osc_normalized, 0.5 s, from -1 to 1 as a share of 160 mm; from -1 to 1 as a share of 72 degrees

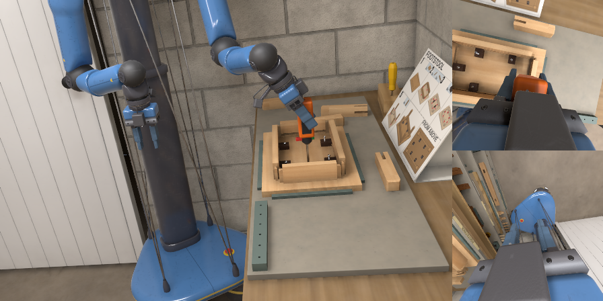R 304 -134 167, 1 0 -100, -50 -87 0, 40. L 579 267 215, 25 44 -86, 87 -49 0, 46. Base. Camera 1602 -407 753, -83 33 -44, 43 89 -13

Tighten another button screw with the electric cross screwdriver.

[0.000, 0.000, 0.000, 0.000, 0.000, 0.000, 0.15, 0.002, -0.004, -0.013, -0.004, -0.001, -0.005, 0.22, 0.000, 0.000, 0.000]
